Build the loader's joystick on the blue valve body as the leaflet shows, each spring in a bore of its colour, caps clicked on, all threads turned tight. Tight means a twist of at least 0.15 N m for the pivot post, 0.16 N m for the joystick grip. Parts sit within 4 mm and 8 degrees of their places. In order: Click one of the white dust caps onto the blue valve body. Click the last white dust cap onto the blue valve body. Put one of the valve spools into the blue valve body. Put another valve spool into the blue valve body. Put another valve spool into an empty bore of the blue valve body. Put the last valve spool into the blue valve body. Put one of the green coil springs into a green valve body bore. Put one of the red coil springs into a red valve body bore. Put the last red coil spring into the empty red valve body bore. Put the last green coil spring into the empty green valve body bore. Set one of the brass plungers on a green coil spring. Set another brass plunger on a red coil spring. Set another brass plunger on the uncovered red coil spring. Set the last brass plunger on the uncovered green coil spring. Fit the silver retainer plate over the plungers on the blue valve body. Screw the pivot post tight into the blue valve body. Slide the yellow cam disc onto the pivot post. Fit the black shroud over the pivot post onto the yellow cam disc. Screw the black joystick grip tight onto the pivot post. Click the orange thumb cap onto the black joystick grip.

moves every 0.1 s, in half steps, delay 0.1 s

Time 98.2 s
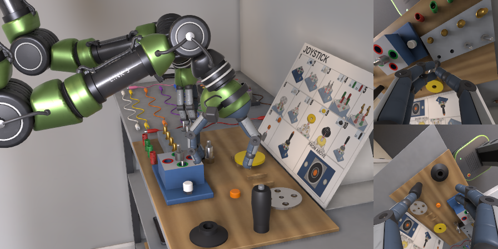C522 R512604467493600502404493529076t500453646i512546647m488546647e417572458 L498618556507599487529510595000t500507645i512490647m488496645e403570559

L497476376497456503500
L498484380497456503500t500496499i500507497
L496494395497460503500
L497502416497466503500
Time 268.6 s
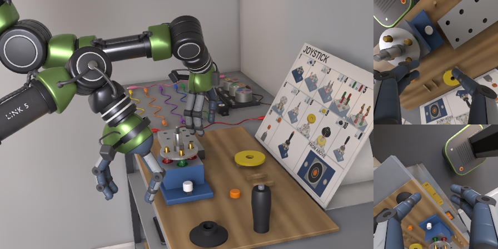C522 R468614455493600502404493527057t500462646i512537646m488537647e386574410 L505615538499600499546502589063t500541645i512461647m488460647e411557518

hold
R499500502
L498500501
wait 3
B501500500
B508500500
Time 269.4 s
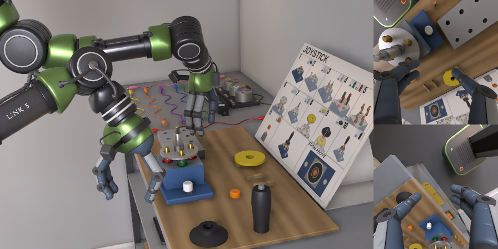C522 R468614456493600502404493527057t500462646i512537646m488537647e386574410 L505615539499600499546502589063t500541645i512461647m488460647e411557518

B520500500
B532500501
B541500501
B544500501
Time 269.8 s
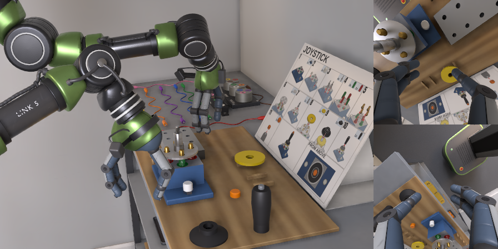C522 R474613457494600502404493527057t500462646i512537646m488537647e394574412 L511614540499600499546501589063t500541645i512461647m488460647e418557520

B543501500
L496496499 B535501500
B524500500
B511500501
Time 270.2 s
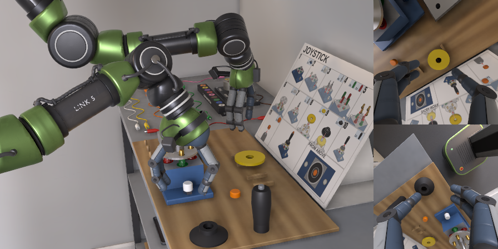C522 R494614462492600502404492527057t500462646i512537646m488537647e411574416 L531616545498600499546502589063t500541645i512461647m488460647e435557524

hold
hold
hold
hold
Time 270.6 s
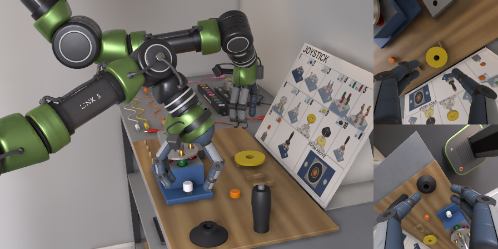C522 R495613463493600502404493527057t500462646i512537646m488537647e413574416 L531615546499600499546501589063t500541645i512461647m488460647e437557525

hold
hold
hold
hold
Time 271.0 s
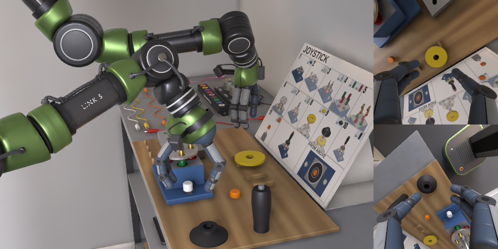C522 R496614463493600502404493527057t500462646i512537646m488537647e414574417 L532615546499600499546502589063t500541645i512461647m488460647e438557525

hold
hold
hold
hold
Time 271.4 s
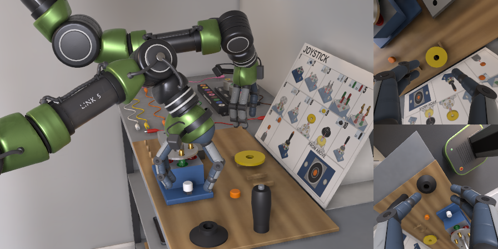C522 R495614463493600502404493527057t500462646i512537646m488537647e414574417 L532615546499600499546502589063t500541645i512461647m488460647e438557525

L500516500
L499532498
L499556498
L501570498
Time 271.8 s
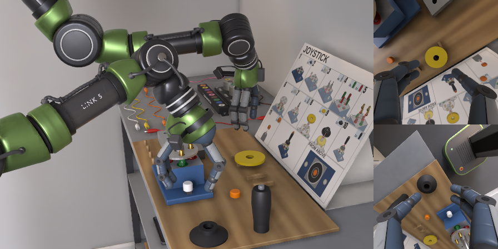C522 R496614463493600502404493527057t500462646i512537646m488537647e414574417 L532617546499600499546502589063t500541645i512461647m488460647e438557525

L501574498
L503566497
L501550498
L499532498
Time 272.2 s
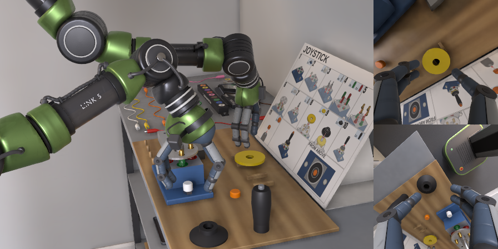C522 R496614463493600502404493527057t500462646i512537646m488537647e414574417 L533629546499600499546502589063t500541645i512461647m488460647e441555525

L499516498
hold
L498502499
hold
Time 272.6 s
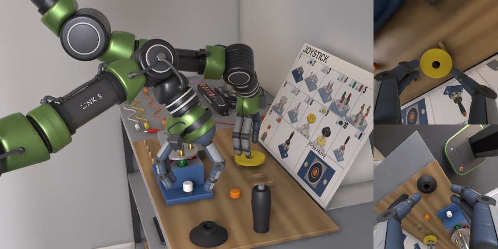C522 R496614463493600502404493527057t500462646i512537646m488537647e414574417 L533634545499600499546502589063t500541645i512461647m488460647e442554525

hold
hold
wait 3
L498514501
L501526502
